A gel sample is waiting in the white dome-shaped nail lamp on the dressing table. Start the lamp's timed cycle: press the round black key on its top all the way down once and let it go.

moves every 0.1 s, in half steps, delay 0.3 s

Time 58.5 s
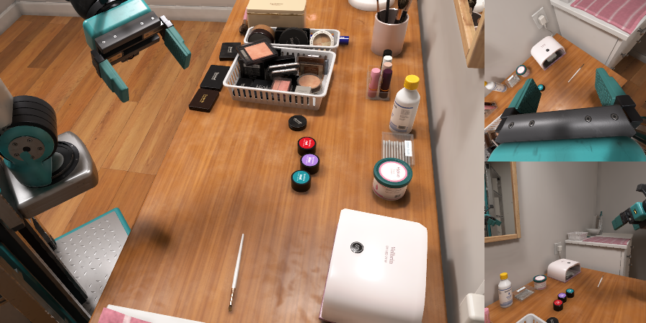C548 R463590372556550434422503437094e366552399

hold
R509502497501500502500
R524508490503500503500
R547514482506502504500
R566520476509502508460
R578528469511502509460
R585532465512502511460
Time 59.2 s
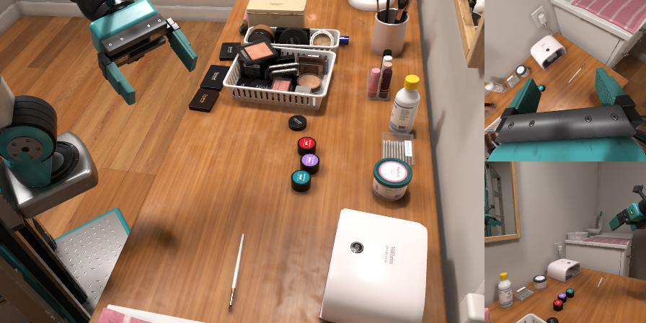C548 R466591371555552434422503437094e368552400

R589538463512500511460
R589542463512500511460
R586544462514502510475
R587548464514502510500
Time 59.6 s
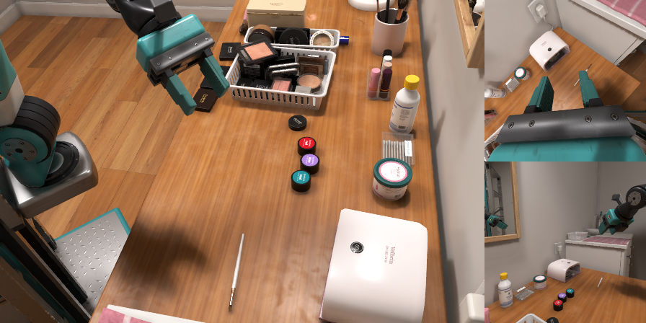C548 R483597364550561438421502439036e384551404

R585554463512502511500
R581558464512502511500
R578564463512500511500
R572564463512500511500
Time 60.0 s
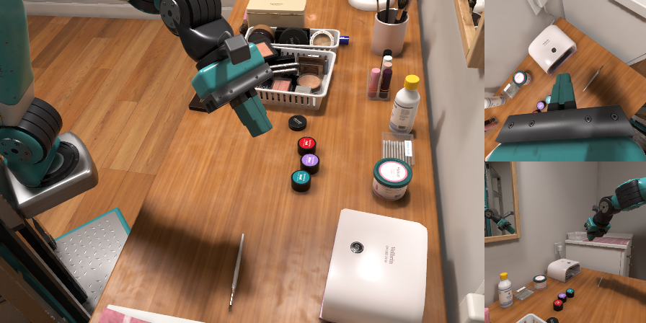C548 R501607356544570444420502440000e405555402

R568568464512502511500
R561566467511502509500
R548558473509502508500
R535544480508500506500
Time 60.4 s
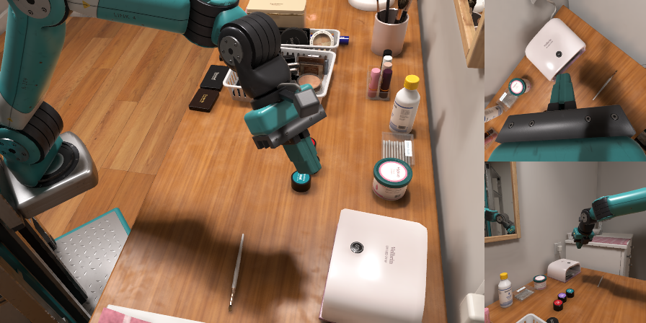C548 R517620348537578450419500441000e425564396

R521528487505500502500
R510516492503500501500
R504504501
R502502499
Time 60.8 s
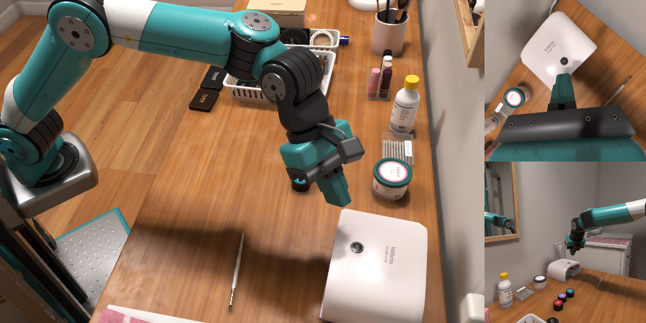C548 R526632343532584455419500442000e439575391

hold
hold
R500500500
R507504489
R516508478
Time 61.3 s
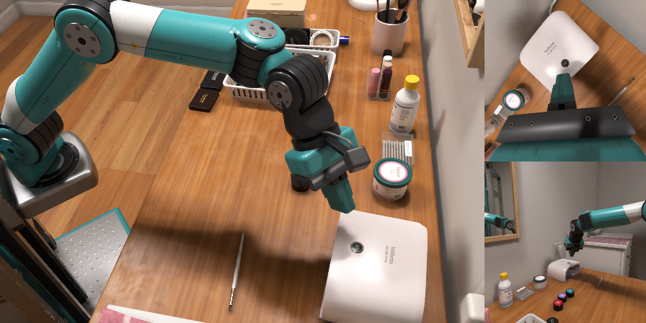C548 R527633342532584456419500442000e441577390

R526518466
R529526461
R528536463
R520536472
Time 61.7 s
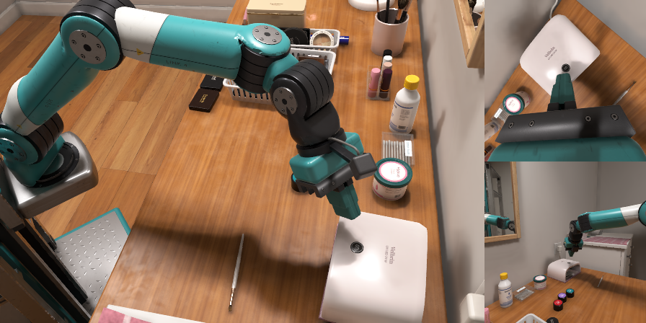C548 R529634339532584456419500442000e442579389

R511536483
R506530492
R502526499
R500522500
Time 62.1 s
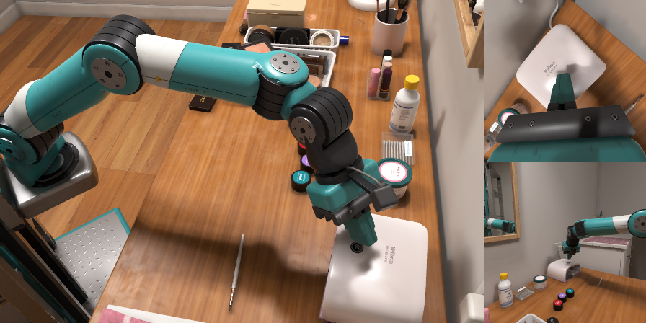C548 R534642332531584456419500442000e448587384

R500518500
R500514500
R500510500
hold
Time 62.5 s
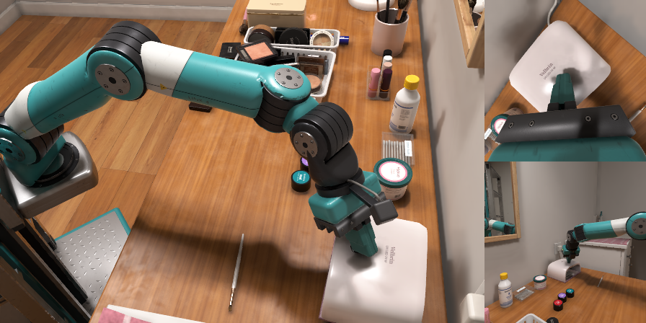C548 R535647332532584456419500442000e450589383

hold
R498496501
R497478503501500502540
R494448508500500500540
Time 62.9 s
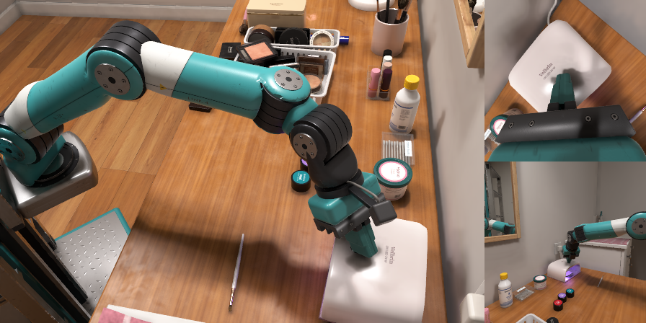C548 R535647332532584455419500442000e450589383

R489426517500500500540
R481416525500500500540
R477418531500500500540
R477428531500500500521
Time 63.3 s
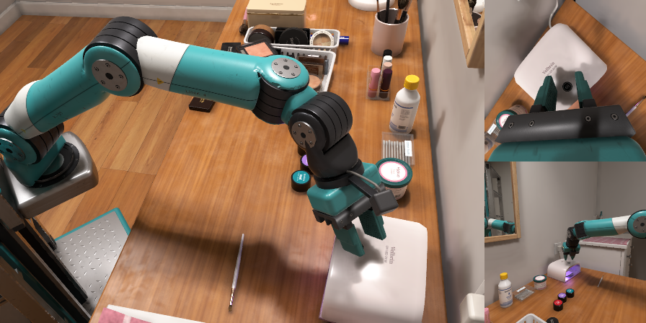C548 R534640333532584456419500442045e449588384

R479440530
R484462522
R489474517
hold
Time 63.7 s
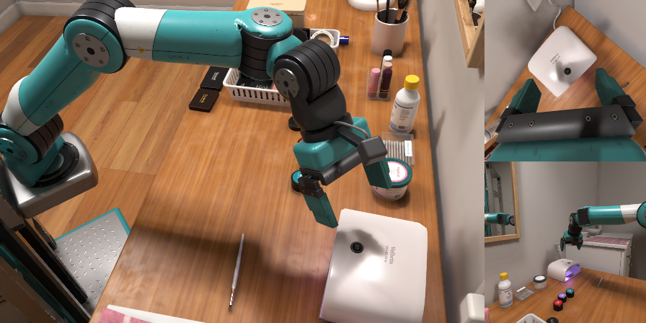C548 R529624339532584456419500442094e443580388

R499496503
hold
hold
hold
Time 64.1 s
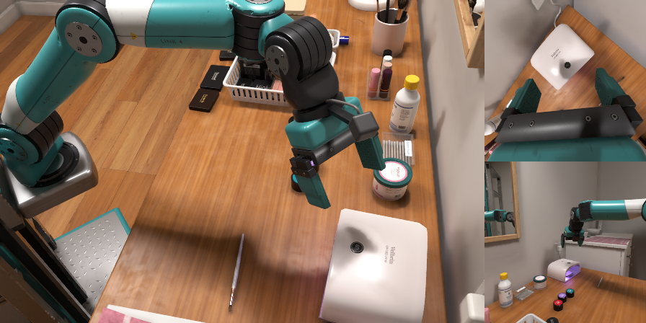C548 R527620342532584456419500442094e441577391

hold
hold
hold
hold
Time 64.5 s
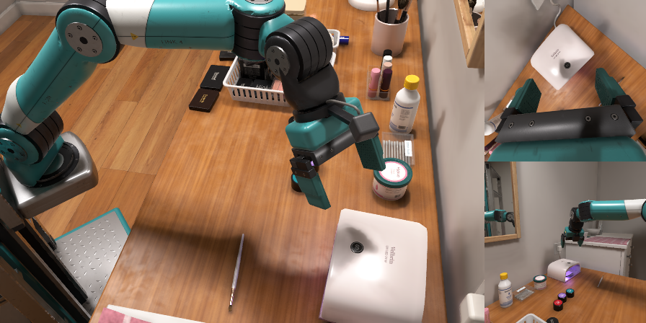C548 R527620342532584456419500442094e441577391

hold
hold
hold
hold
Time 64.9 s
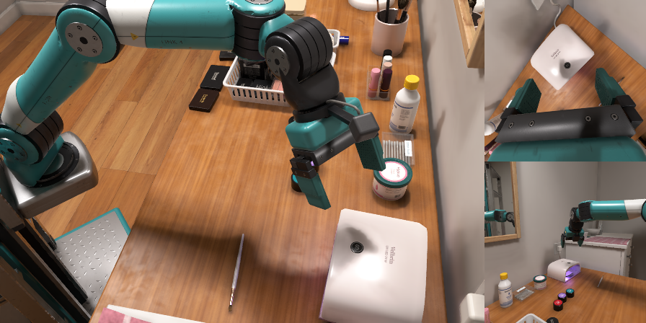C548 R527620342532584456419500442094e441577391

hold
hold
hold
hold
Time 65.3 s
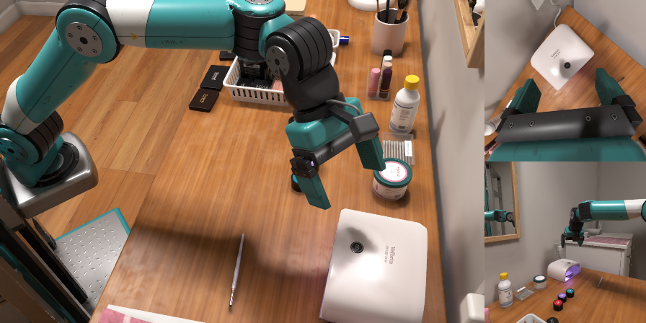C548 R527620342532584456419500442094e441577391

hold
hold
hold
hold
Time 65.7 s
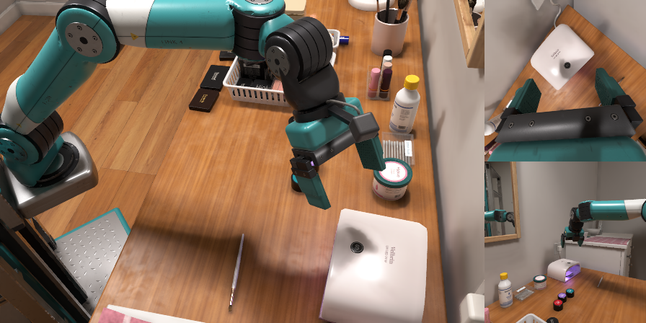C548 R527620342532584456419500442094e441577391

done
